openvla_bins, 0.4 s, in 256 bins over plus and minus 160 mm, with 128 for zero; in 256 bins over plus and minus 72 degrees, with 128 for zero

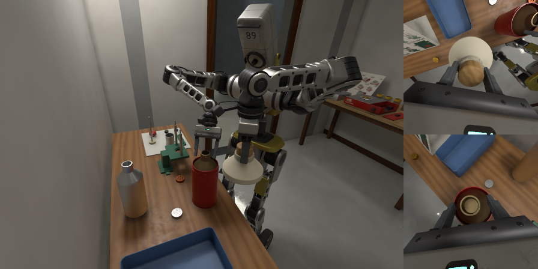R 15 86 863, -14 99 -10, -97 -12 19, 72. L 126 54 593, -1 88 48, 22 -47 85, 55. Base. Camera 753, 1 -88 -48

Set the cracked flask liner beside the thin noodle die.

128 128 128 128 128 128 73 128 128 128 128 128 128 105 128 128 128
